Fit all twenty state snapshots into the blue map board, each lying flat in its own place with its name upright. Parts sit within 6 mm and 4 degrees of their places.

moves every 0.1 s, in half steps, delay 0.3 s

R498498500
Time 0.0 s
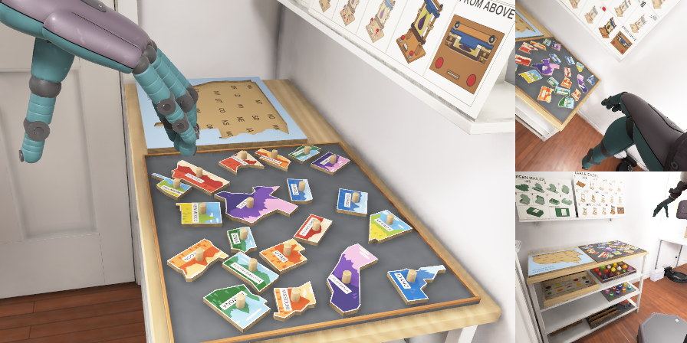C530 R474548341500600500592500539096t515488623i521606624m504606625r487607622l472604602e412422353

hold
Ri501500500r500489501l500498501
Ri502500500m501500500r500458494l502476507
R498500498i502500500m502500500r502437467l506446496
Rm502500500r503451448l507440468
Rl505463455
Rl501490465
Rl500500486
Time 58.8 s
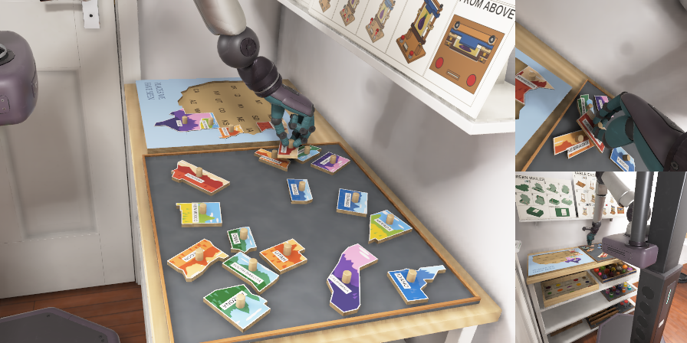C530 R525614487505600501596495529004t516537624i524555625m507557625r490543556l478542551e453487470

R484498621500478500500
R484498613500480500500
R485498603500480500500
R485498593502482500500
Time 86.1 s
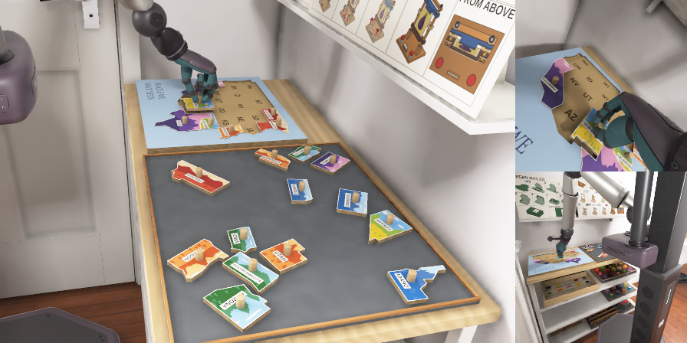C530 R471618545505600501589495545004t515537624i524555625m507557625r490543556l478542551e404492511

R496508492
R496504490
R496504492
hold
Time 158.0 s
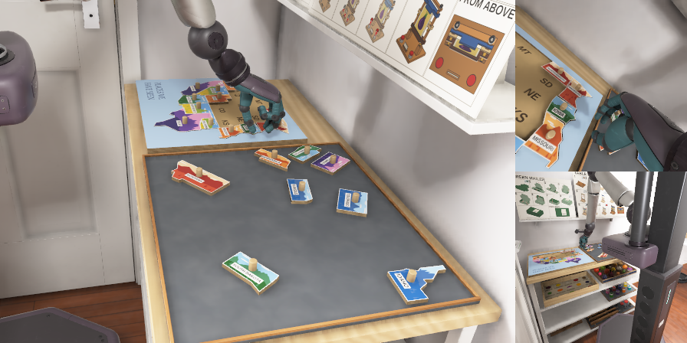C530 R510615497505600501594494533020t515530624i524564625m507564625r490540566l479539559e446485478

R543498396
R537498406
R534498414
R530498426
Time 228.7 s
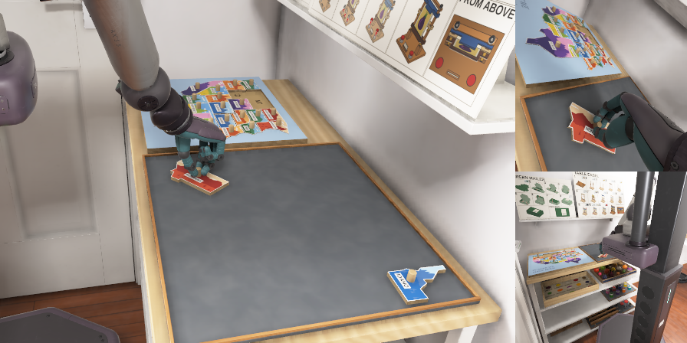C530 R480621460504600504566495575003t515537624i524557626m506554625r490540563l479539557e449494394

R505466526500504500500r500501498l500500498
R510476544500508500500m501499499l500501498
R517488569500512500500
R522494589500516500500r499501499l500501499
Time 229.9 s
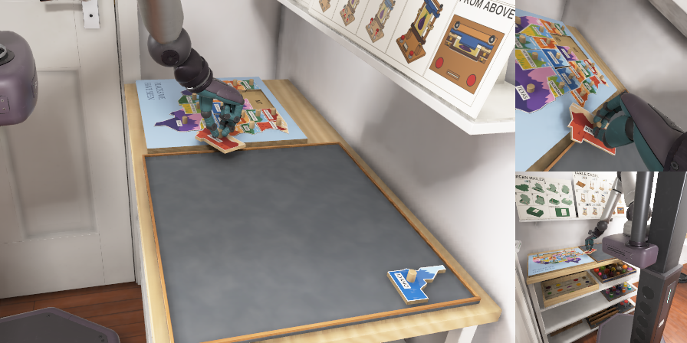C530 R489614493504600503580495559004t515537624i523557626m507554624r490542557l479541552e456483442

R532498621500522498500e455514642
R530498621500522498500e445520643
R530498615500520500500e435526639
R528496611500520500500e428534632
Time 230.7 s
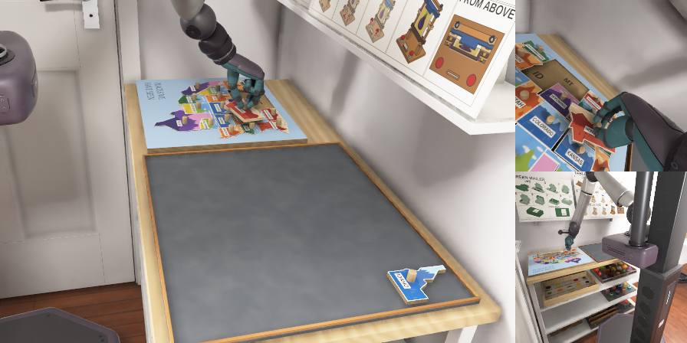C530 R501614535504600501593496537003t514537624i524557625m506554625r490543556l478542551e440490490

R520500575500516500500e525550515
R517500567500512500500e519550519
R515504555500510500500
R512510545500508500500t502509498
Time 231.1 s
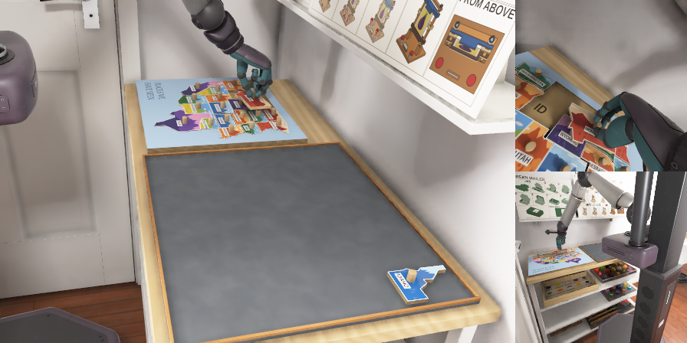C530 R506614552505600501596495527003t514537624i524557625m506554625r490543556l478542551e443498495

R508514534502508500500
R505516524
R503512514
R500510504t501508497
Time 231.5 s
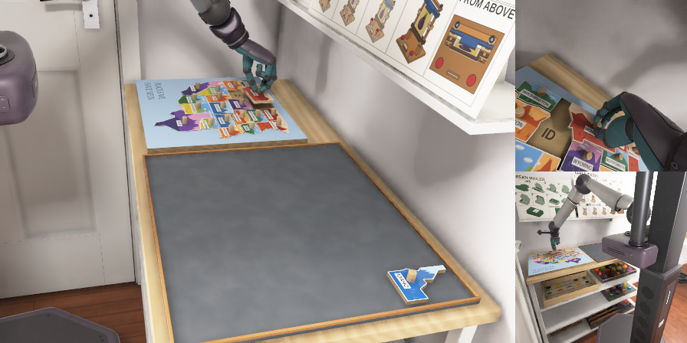C530 R509615562505600500598495521003t515537624i524557625m506554625r490543556l478542551e445506498

R500504500t501506498i499494498m500498499
Rr500500501
Rt501506498
hold
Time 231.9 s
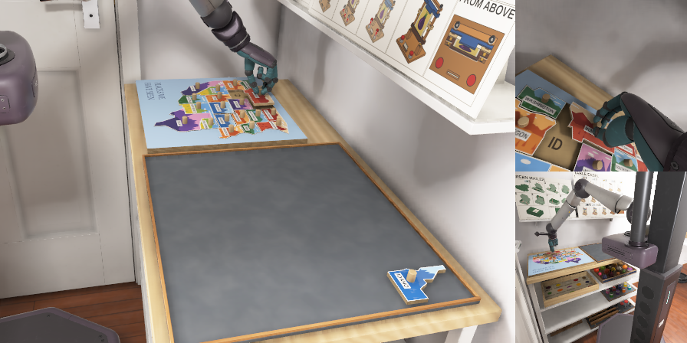C530 R509618565505600501598495519003t515537624i524557625m506554625r490543556l478542551e446509499

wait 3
R500496496
R500496494
hold
hold
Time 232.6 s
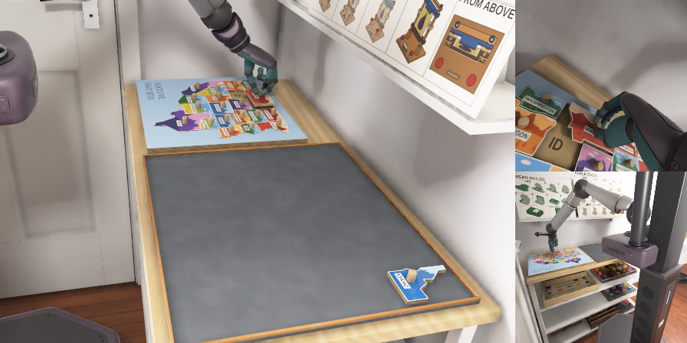C530 R509618565505600501598495519004t515537624i524557625m507554625r490542557l478542551e446509499

hold
R500502498500500504500
R500506496500498506500
R502512496500498506500
R500514496
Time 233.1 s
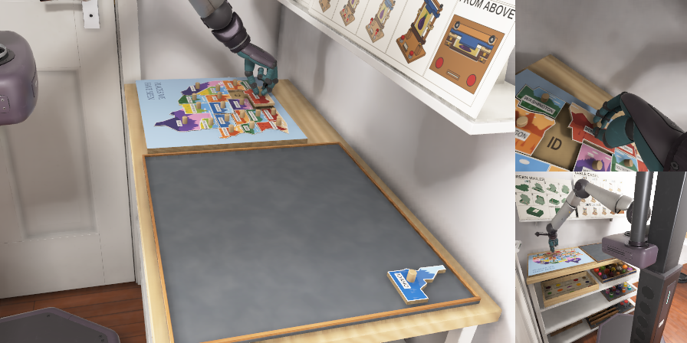C530 R509618564505600501598495519004t515537624i524557625m507554625r490542557l478542551e446509499

R500512496
R502508494
hold
R502502494
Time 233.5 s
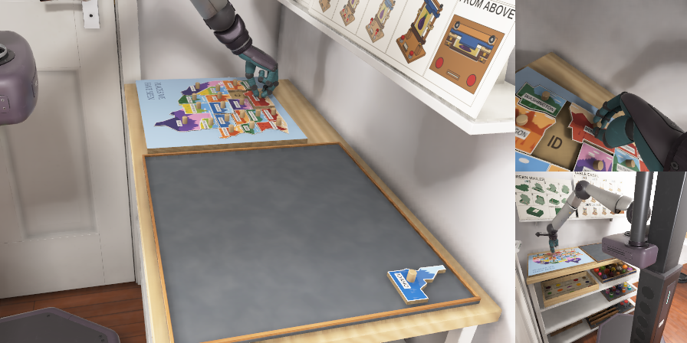C530 R510620564502600501598498520004t515537624i524557625m507554625r490542557l478542551e448510498

hold
hold
R500500496
hold
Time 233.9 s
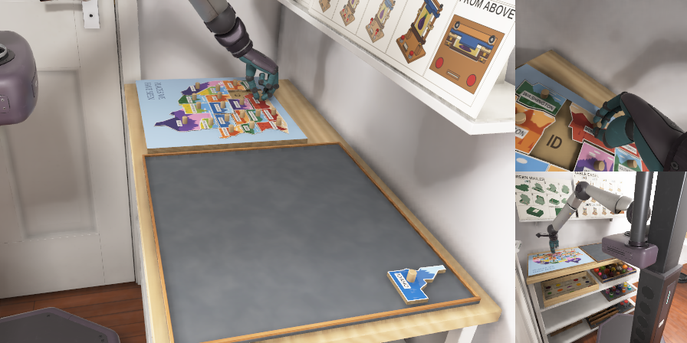C530 R510621564502600501598498520004t515537624i524556625m507554625r490542557l478542551e448511498

R502500496t502508498i498494498
Rt502509497
Rt502510497i498493498m500498499r500501499
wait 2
Rt501505499i499497499m500499500
R500498496t500501500i500500499m499500500r500499500
Rt500498500i500502500m500502500
R500496496t500496500i500504500m500505500
R500488498t500493499i500507500m501509500r500499502l500499501
R500478498t500494500l500500503
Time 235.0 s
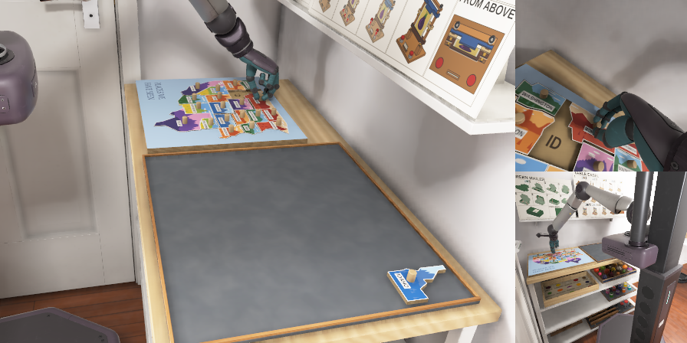C530 R510621564502600501598498520006t515535625i524558625m506554624r490542556l478542551e448511498

R500472494t500497500m500505501r500499506l500499504
R501470488i500501500r500499504
R507476472l501497504
R514482453r500500502l501498503
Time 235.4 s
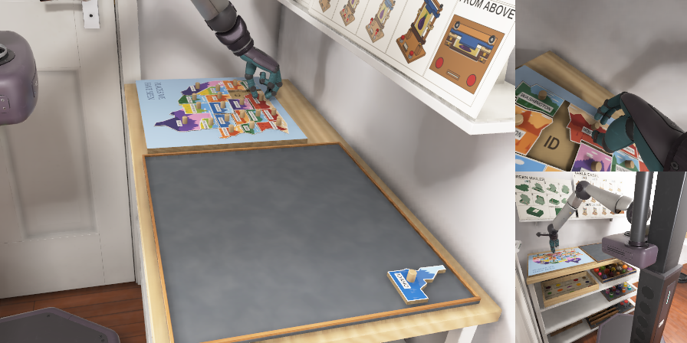C530 R511619563502600501598498520019t515529624i524564625m507563624r490541558l478541553e448510497

R523490429r500500502l501499503e505468474
R530494408r500500502e505466470
R535496392r500500502
R538498380r500500502l500500501
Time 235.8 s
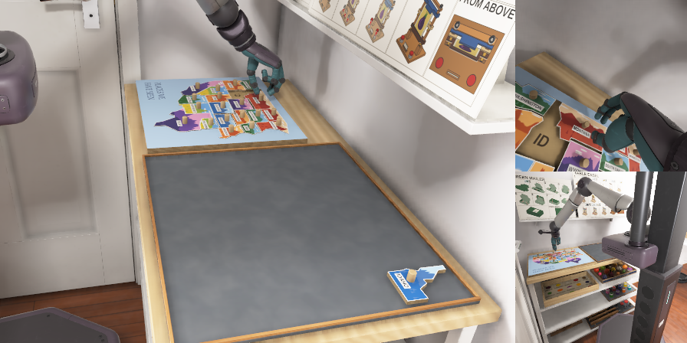C530 R513616556502600501598498520020t515529624i524565625m507564625r490541563l479539558e449504493

R538498376500498500500
R538498374
R538498374e503476474
R538498374500500498500e503482480
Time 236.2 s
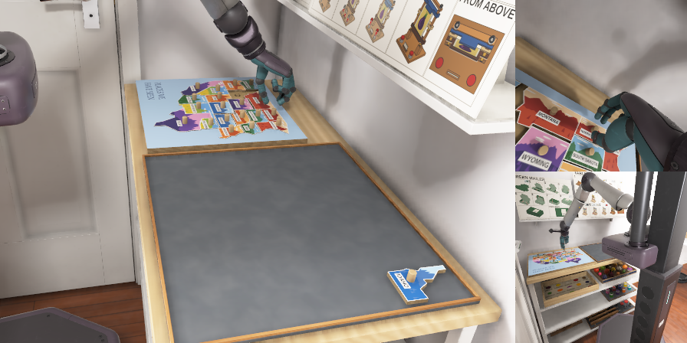C530 R519615537502600501598498520020t515529624i524565625m507564625r490541566l479539560e450498486

R538498376e512486467
R538500374e536488428
R540500372500500500500e551490393
R540498372e554494377
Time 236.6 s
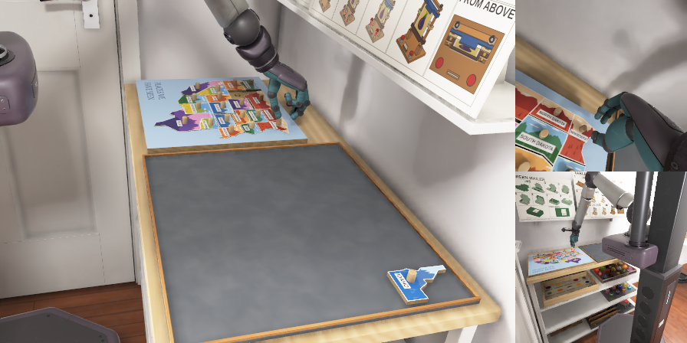C530 R526615516503600501598497521020t515529624i524565625m507564625r490541566l479539560e451494481

R540498374
R538498376
R538498376500498498500
R538498376
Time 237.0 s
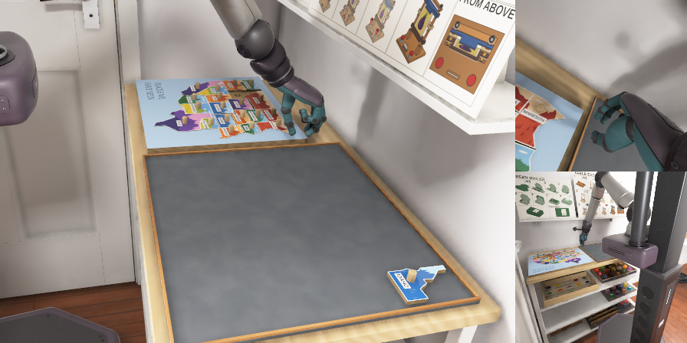C530 R533615493503600501598497521020t515529624i524565625m507564625r490541566l479539560e460492461

R540498376
R540498376
R540498378
R538498376
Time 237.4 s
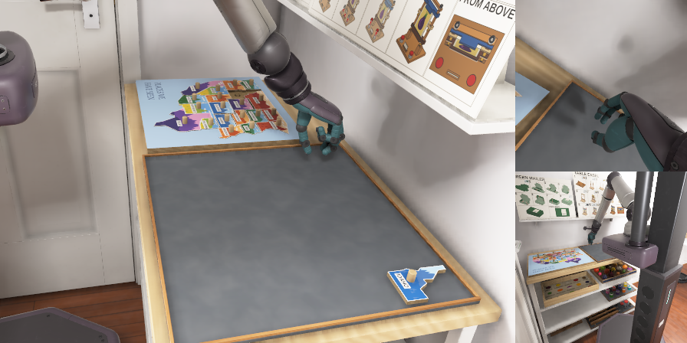C530 R541615472504600501598496522020t515529624i524565625m507564625r490541566l479539560e464493442

R538498376
R538498376
R540498376500498498500
R538500378
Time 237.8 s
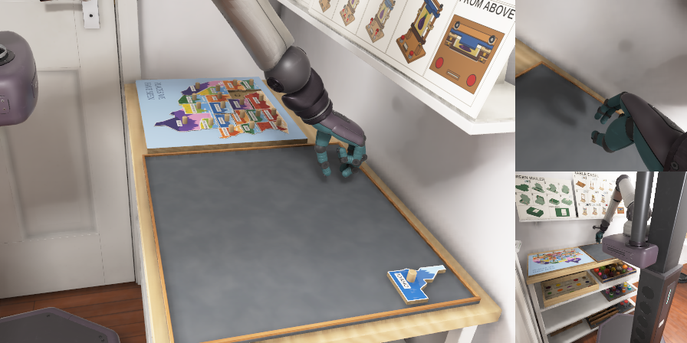C530 R548615450504600501598496522020t515529624i524565625m507564625r490541566l479539560e465496427

R538498376e501534446
R538498378
R536496384
R533498392
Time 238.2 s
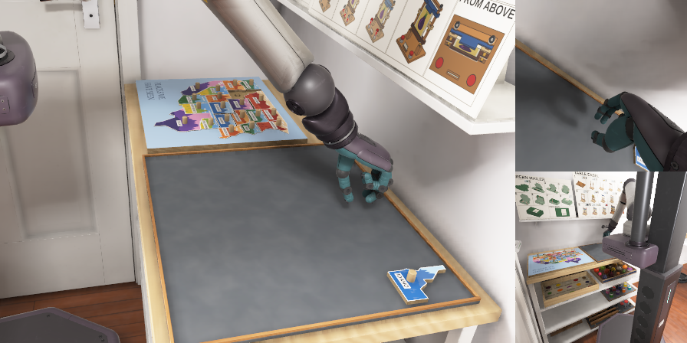C530 R555615428504600501597496523020t515529624i524565625m507564625r490541566l479539560e465501415

R529498402
R526498413
R522498425
R521500433500500498500
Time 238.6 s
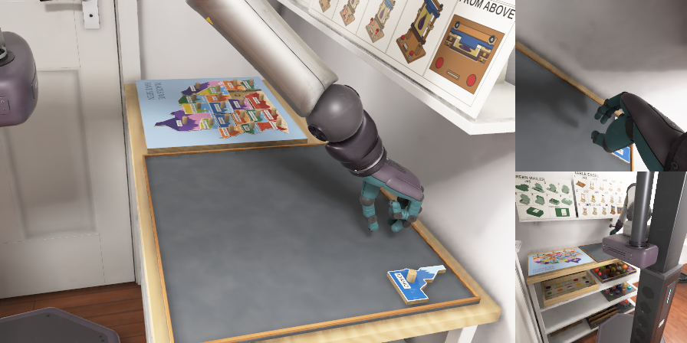C530 R561615409504600501597496523020t515529624i524565625m507564625r490541566l479539560e466508409

R517502445
R514504455
R508506468
R505506478
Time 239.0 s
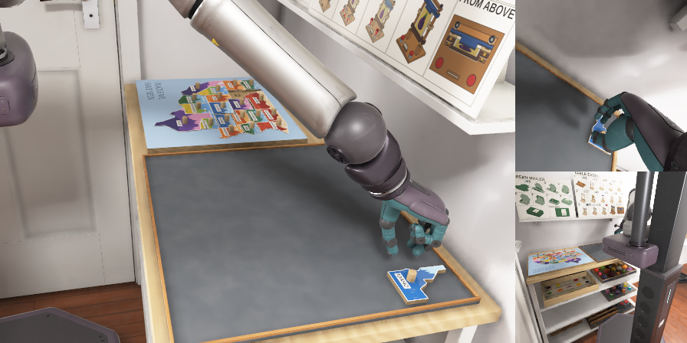C530 R565615397505600501597495523020t515529624i524565625m507564625r490541566l479539560e466513405

R501506488
hold
hold
hold
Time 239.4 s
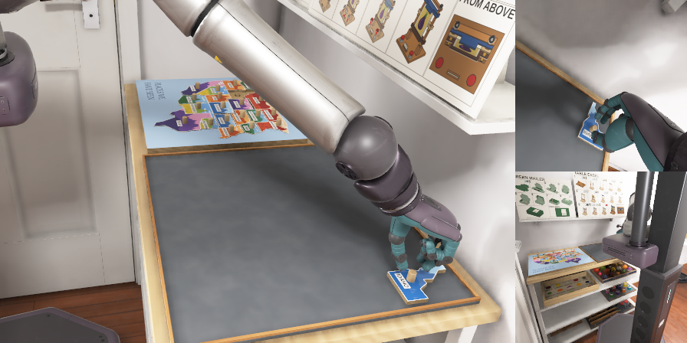C530 R567617391505600501597495523020t515529624i524565625m507564625r490541566l479539560e467519403

hold
hold
R496498504
R496498506
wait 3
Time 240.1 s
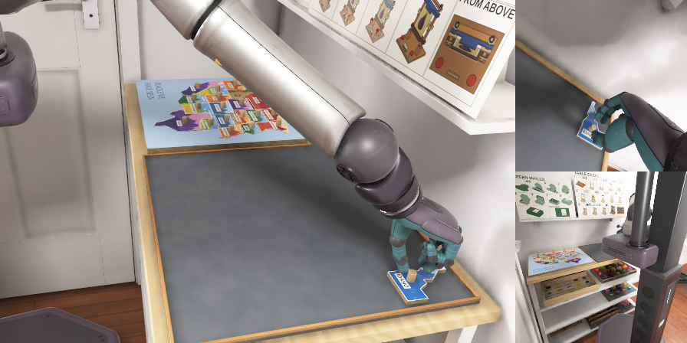C530 R567617391505600501597495523020t515529624i524565625m507564625r490541566l479539560e467519403

R496508502t500504500i500495500m500495500
R494518504t500505500
R494524504i500495500m500495500
R496520502t500504500i500495500m500495500
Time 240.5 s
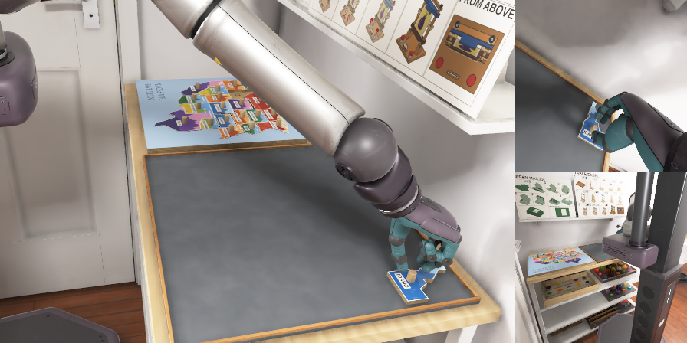C530 R567617392505600501597495523018t515530624i524564625m507563625r490541566l479539560e467519403

R498512500t500504500i500495500m500495500
Rt500504500i499494500m500494500
Rt500499500i499494500m500500499
Rt500503499i499499499m500498498
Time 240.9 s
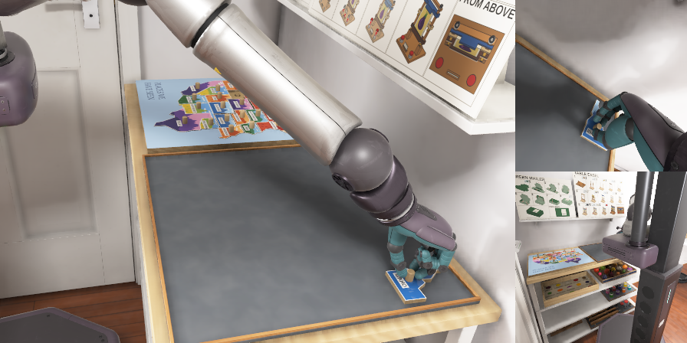C530 R566621392505600501597495523007t515535625i524557626m507557626r490541566l479539560e467522402

Rt500508498i499498499m499496498r500500499l500500499
Rt500510497r500500497l501500497
Ri500498499
R498492502t500507498i500497498r500500497l501500497
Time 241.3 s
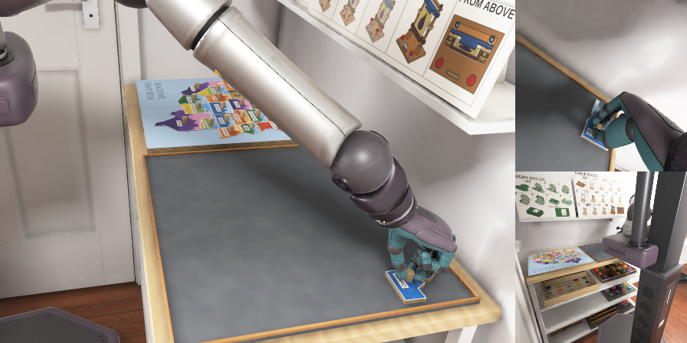C530 R566622392505600501597495523005t515535625i523554626m507556625r490541566l479539559e467522402

R498480502m500495498r500500497l500500497
R496466504i499497499
R494458506r500500497l500501498
R491460518
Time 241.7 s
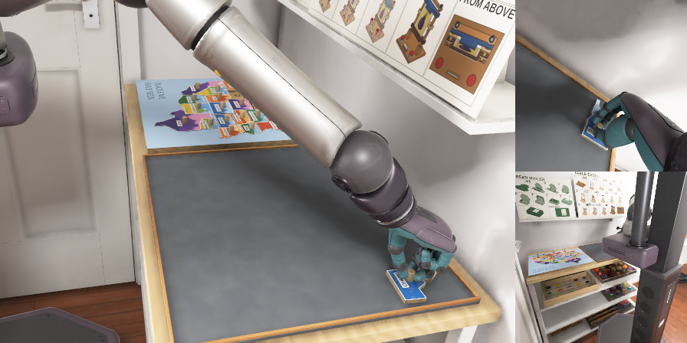C530 R566621392505600501597495523004t515536624i524554625m506556626r490540562l479539556e467521402

R484470535
R477482557500498500500r499501499l500501499
R468490580
R459496600
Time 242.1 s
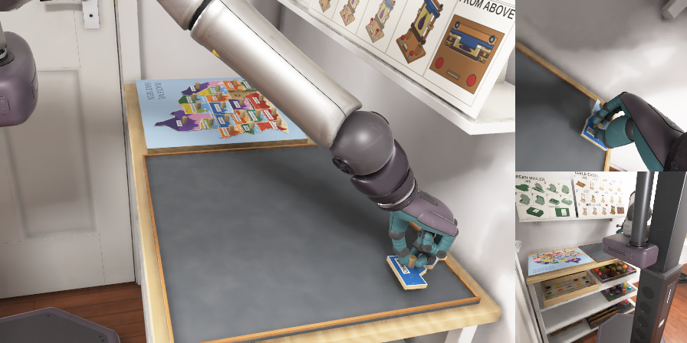C530 R565614395505600501597495523004t515536624i524554625m506556626r491540559l479540554e466515404

R454498614r500501499l500501499
R450498621
R448498623t500508498r500501499
R448498625t500509497i499497499m500494497r500501499
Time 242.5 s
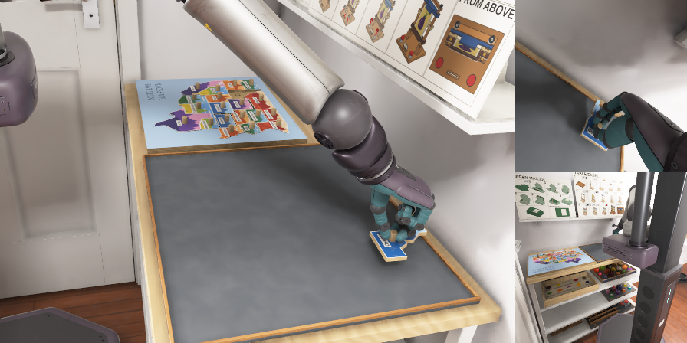C530 R559614411505600501597495523004t515536624i524554625m506556626r490541558l478541553e464506407

R448498623t500510497i499496499l500500499
R450498625500498500500r500501499
R450498623
R450498623t499506498i500498499m500495498
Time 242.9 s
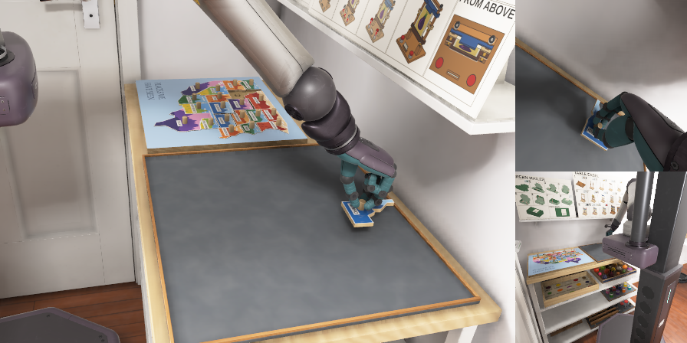C530 R551613432505600501597495523004t515536624i524554625m506556626r490543557l478542552e463498414

R450498623e503480562
R448500623l501500501e503484564
R448500623r500499501e503486570
R448500623e502488578
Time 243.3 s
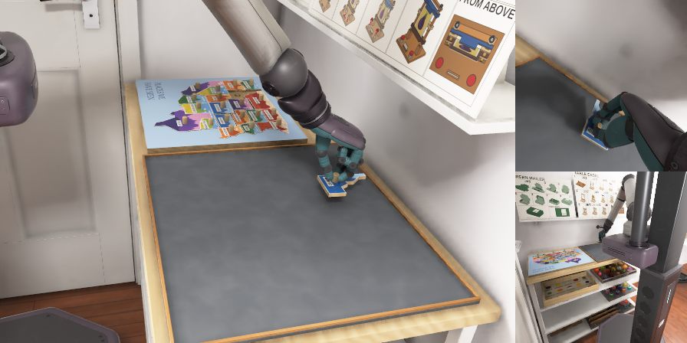C530 R542613454505600501597495524004t515536624i524554625m507556626r490543556l478541551e463494423

R450498623500498500500e498490582
R450498623e496492586
R450498623e492494588
R450498623e490496591
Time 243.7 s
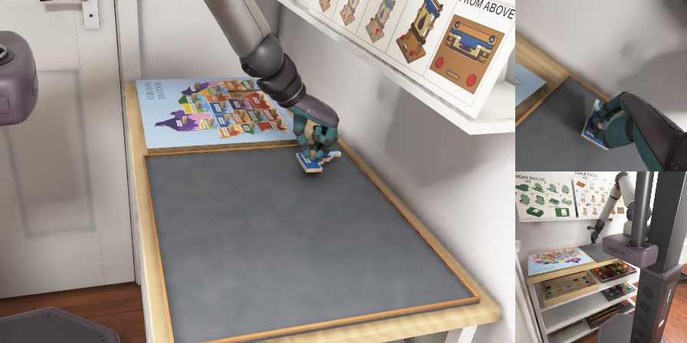C530 R534614476505600501597495524004t515536624i524554625m507556626r490542557l478541552e463492436

R450500621e488500589
R450500621e486504587
R450500621e484508585
R450498623500498500500e482512581
